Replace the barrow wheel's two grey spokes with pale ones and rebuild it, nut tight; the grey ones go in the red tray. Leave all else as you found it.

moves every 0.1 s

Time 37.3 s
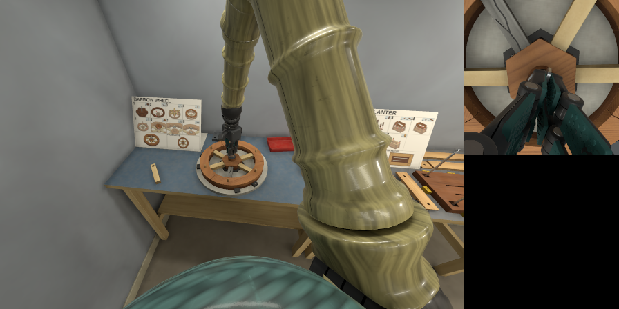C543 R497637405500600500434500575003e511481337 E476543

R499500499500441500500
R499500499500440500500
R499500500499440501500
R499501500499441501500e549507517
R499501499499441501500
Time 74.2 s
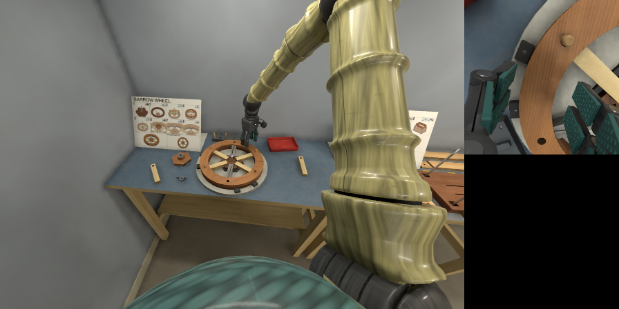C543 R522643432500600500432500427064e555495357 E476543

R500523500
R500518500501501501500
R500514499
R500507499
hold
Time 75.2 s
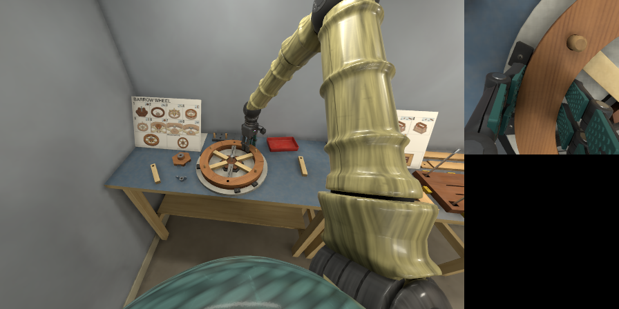C543 R522651432499600500432500427046e554501362 E476543

R500499499500500500490
R499500500500500500490
R499500500
hold
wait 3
R500490499
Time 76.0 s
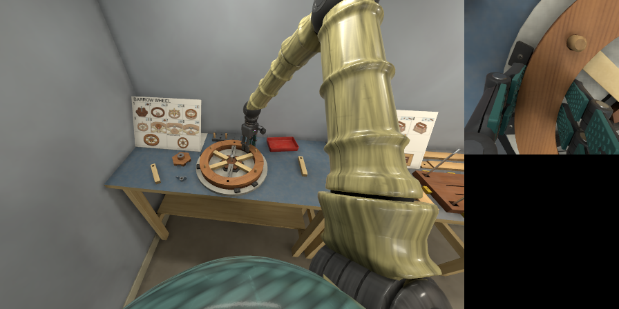C543 R522651432499600500432500427046e554501362 E476543

R500480499500501500500
R501469498500504500500
R504465494500508500500
R514471480500515499500
R526482466500522499500
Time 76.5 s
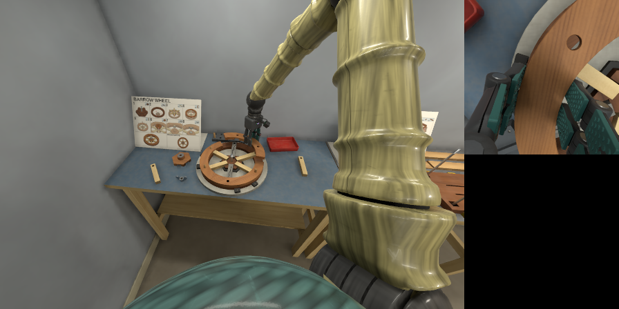C543 R526636426500600501420500440046e555490353 E476543

R534491457500527500500
R537496454499530500500
R537499453499531500500
R537500452499531500500
R537502452499530500500
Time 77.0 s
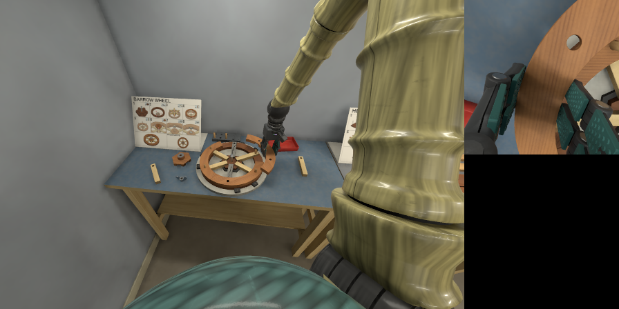C543 R546635401499600501400499492046e556476338 E476543

R537505453499530500500
R535512455499529499500
R531520461499526499500
R520533475499519499500
R509541488499511500500
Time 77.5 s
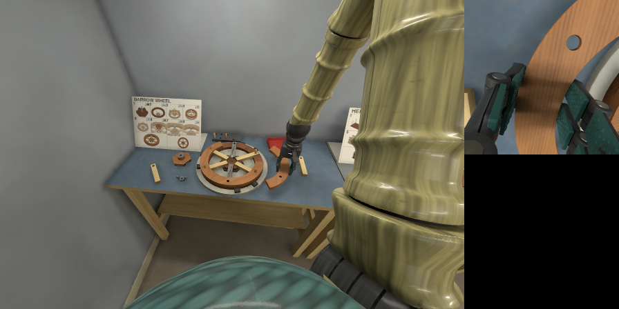C543 R561647382500600500407500537046e558475337 E476543

R502539497500505500500
R500530499
R499520499
R499513499
R499507500500500500500
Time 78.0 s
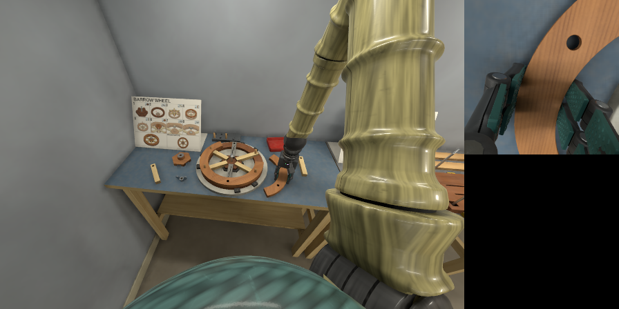C543 R561660381500600500408500539046e558486349 E476543

hold
R500500500
hold
hold
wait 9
R500500500500500500514
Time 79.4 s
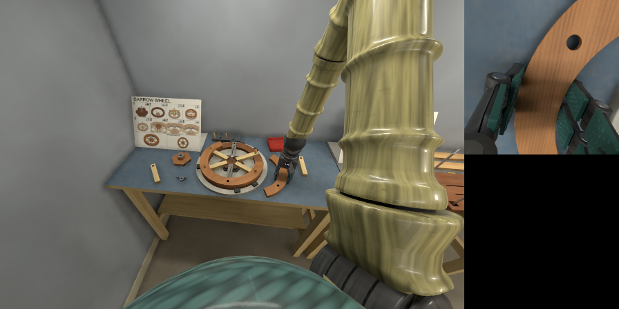C543 R561660381500600500408500539046e558486349 E476543

hold
hold
hold
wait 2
R499485499
R498469499500501500503
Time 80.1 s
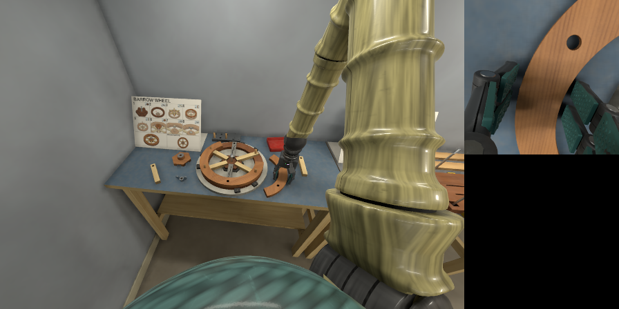C543 R561658381500600500408500539061e558485347 E476543

R493453498500506500500
R485446496500512500500
R469452493500517499500
R454463490500521499500
R444475489499524500500
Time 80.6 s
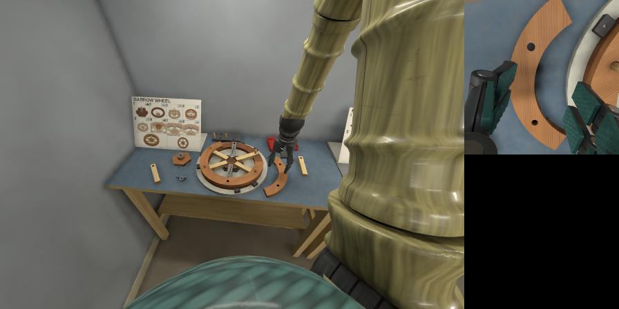C543 R549634379500600501421500561064e542467327 E476543

R440484487499525501500
R439492487500525501500
R439497487500524500500
R440503486499523500500
R447510488500521501500
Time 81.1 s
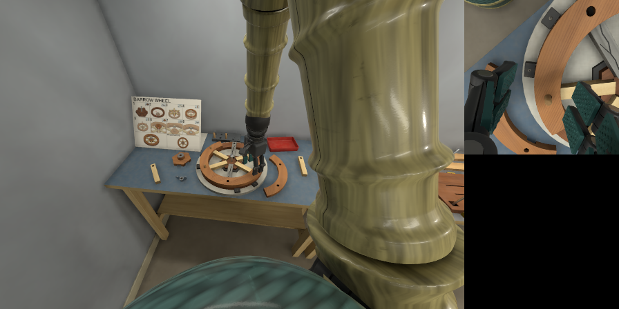C543 R517630372501600500455500589064e508466315 E476543

R467518492500516501500
R486522497500510501500
R496515500
R499506499500501501500
hold
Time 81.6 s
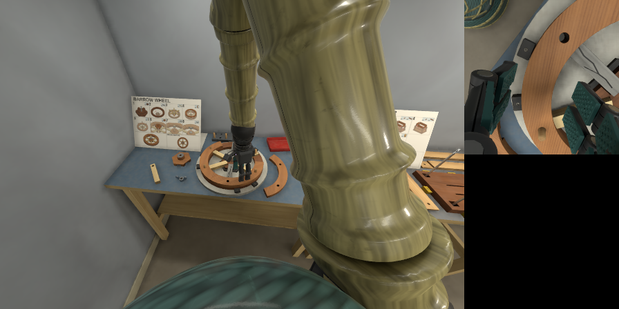C543 R507637370500600500471500596064e500471317 E476543

hold
R500511500
R500522500499500501500
R500526500
R500524500500500500500
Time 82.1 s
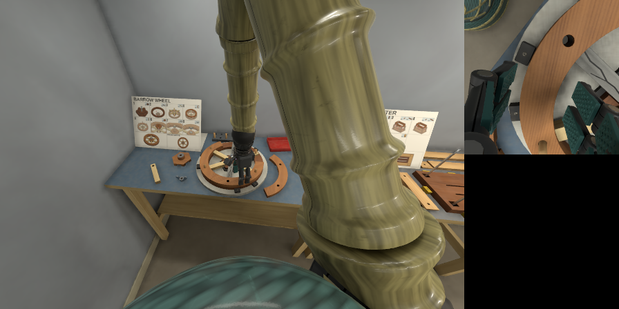C543 R507645370499600499471500596064e502475325 E476543

R499519499
R499513499
R500507500
R500503500
hold
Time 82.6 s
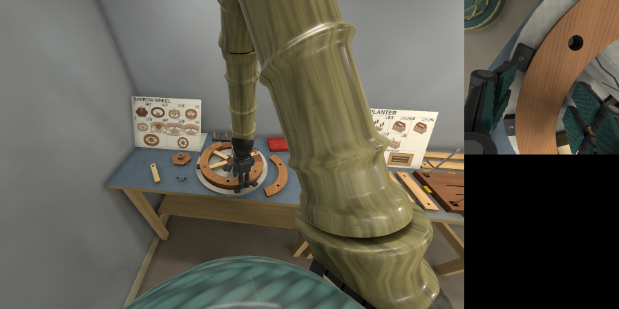C543 R507651370500600500471500596064e503479332 E476543

hold
R500500500500500500460
R500500500500500500460
R500500500500500500460
R500500499500500500490
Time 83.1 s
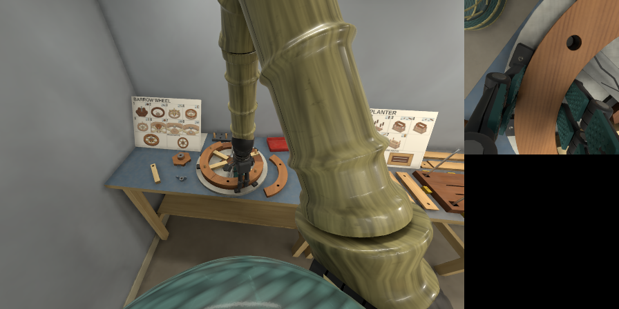C543 R507651370500600500471500596046e503479332 E476543

R500500500500500500490
R500500500500500500490
hold
hold
hold
hold
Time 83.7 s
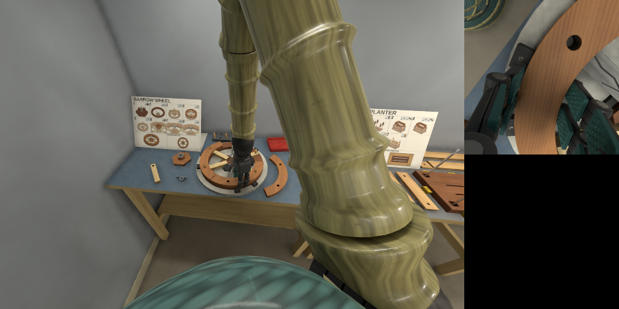C543 R507651370500600500471500596046e503479332 E476543

R500489500
R500477500
R503467499500499500500
R510463498500498500500
R529471498500497500500
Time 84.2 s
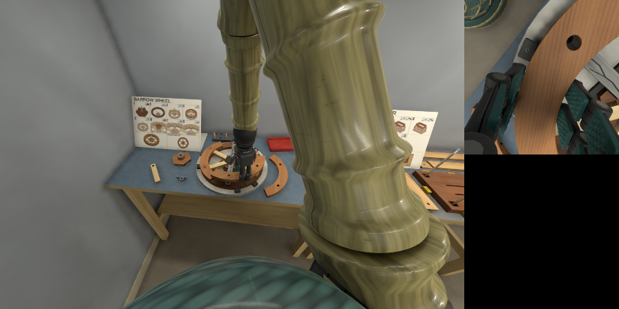C543 R509639370499600500469500595046e504471321 E476543

R549484497500496500500
R561494497500495500500
R565499497499494499500
R565500496500494499500
R565500495500494499500
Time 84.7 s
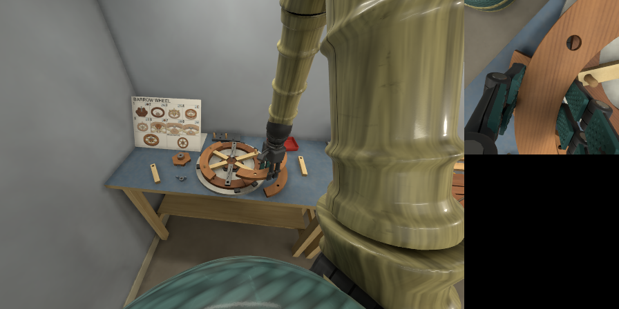C543 R541634368499600500460499592046e530466323 E476543

R566500496500494499500
R567500497500494498500
R566500497500494498500
R565499496500494499500
R566501496500494499500
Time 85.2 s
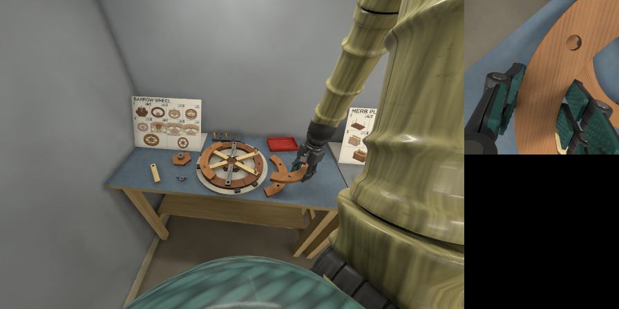C543 R576634366498600500450499586046e559466323 E476543

R567503496500494499500
R565509497500494498500e549511500
R559517497500495498500e548516505
R542531497500496499500e539524518
R523541499500497499500e530530527
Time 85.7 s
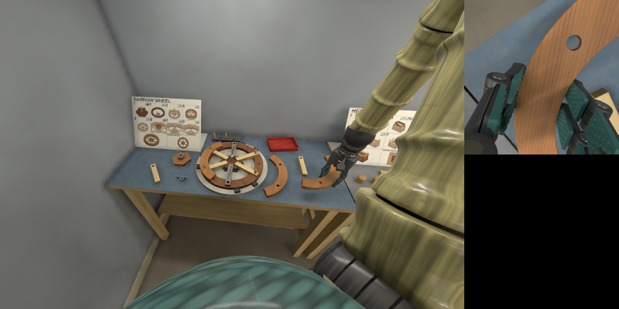C543 R607643364498600500441499581046e585473325 E476543

R510542501e521531529
R502536500e515527525
R500525499
R499516499
R499507500
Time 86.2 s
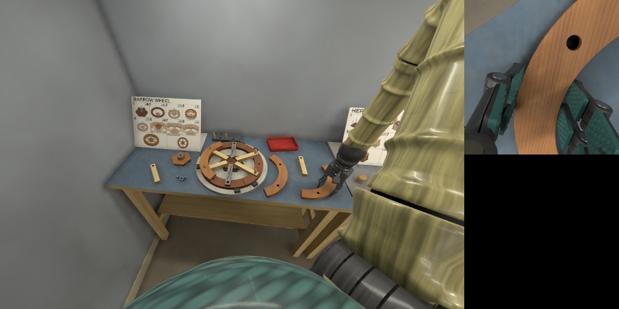C543 R610660364500600499440500580046e593486336 E476543

R499502500
R500500500
hold
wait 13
R500499500500500500514
hold
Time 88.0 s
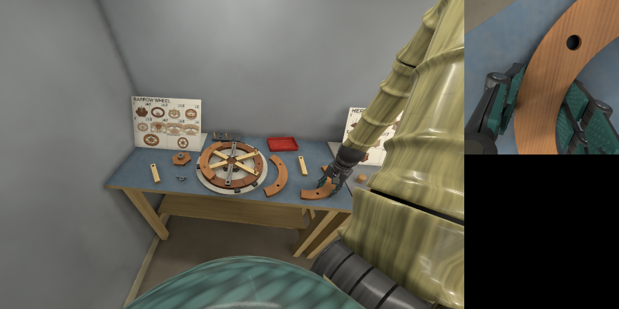C543 R610660364500600500440500580046e593486337 E476543

hold
hold
hold
hold
hold
hold
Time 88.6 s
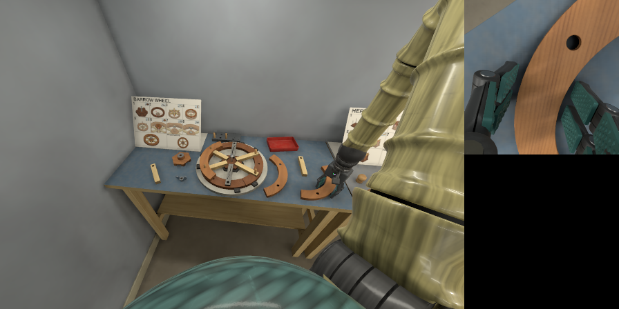C543 R610660364500600500440500580060e593486337 E476543

R499487499
R499472500500499500500
R496457500500498500500
R489451500500496500482
R473455503500494500500
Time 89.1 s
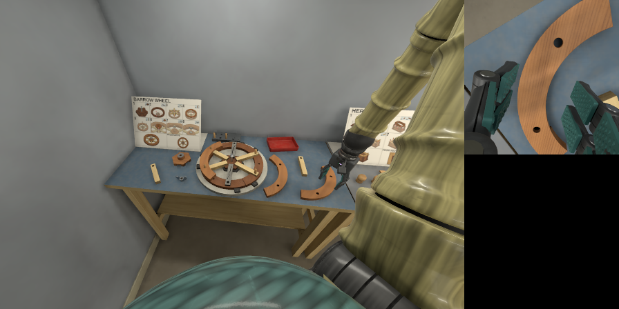C543 R607641364500600500437500578061e586474326 E476543

R457466507500492500500
R447478510500490500500
R442486509500489500500
R440491509500489500500
R439495509500488501500
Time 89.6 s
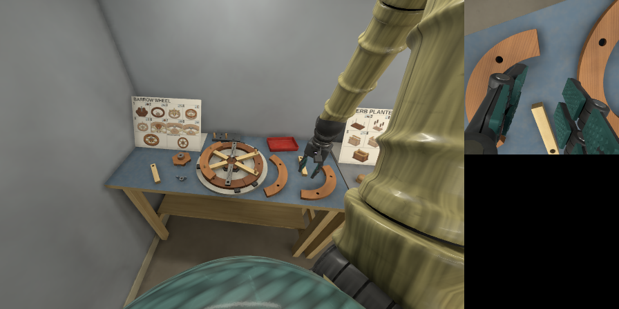C543 R578632369501600500423501564043e563465321 E476543

R439498510500488501500
R439499510500488501500
R439500509500488501500
R439500509500488501500
R439500510500488501500
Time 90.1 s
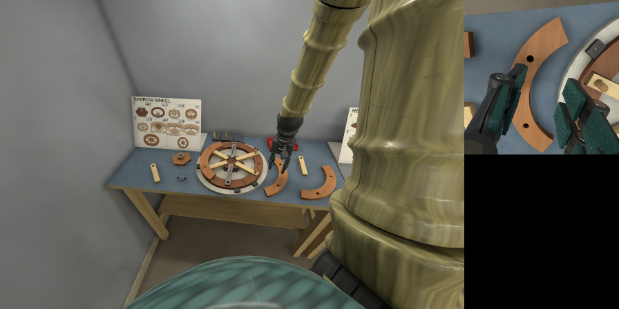C543 R545631375501600500411501546043e542465323 E476543

R439500510500488502500
R439500510500488502500
R439501510500488501500
R439501510500488501500
R439501510500489501500e475508504
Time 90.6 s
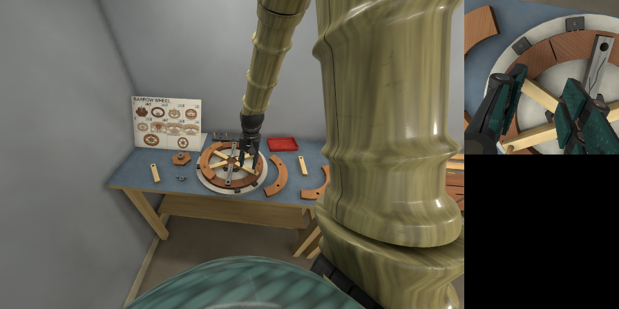C543 R513631380501600500403501525043e524467324 E476543

R443506509500490501500
R449512508500491501500
R466518505500493501500
R485520503500496501500
R496514500500498502500
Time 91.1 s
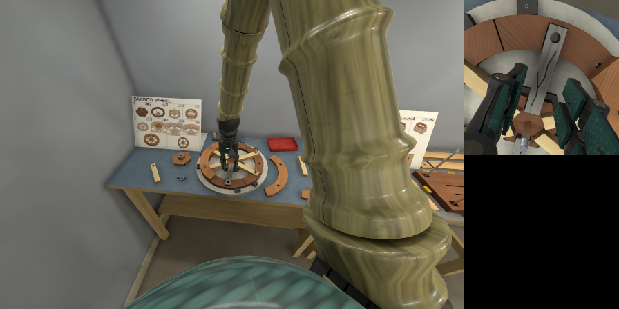C543 R494639383501600499401501513043e512474329 E476543

hold
hold
hold
hold
hold
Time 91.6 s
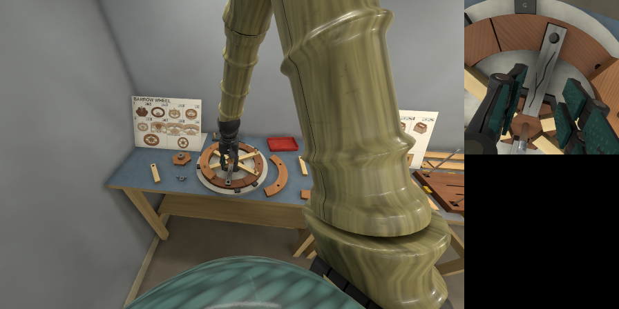C543 R494639383500600500401500512042e513475330 E476543

R501510501
R500520501
R500525501
R500524500
R500518499
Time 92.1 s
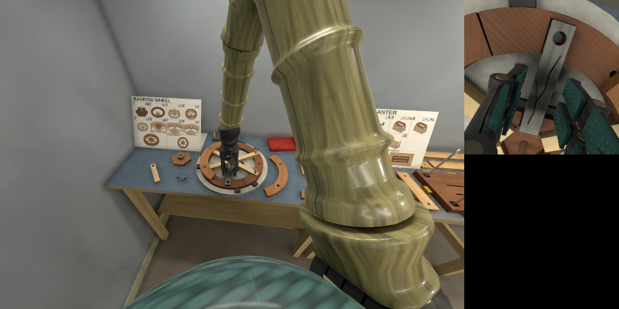C543 R494650383500600499401500512043e511481337 E476543

R499513499
R500508500
hold
R500500500
R500499499501500500460
